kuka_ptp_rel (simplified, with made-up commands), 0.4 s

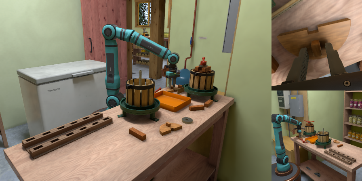R joints -77 -6 121 0 65 -137, 173 484 41, 0 0 -100, 56 -83 0, 32. Base. Camera 1661 273 500, -95 -5 -32, -6 100 0

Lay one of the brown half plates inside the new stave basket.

PTP_REL {A1 0.05, A2 0.09, A3 0.12, A4 0.01, A5 -0.17, A6 -0.05}
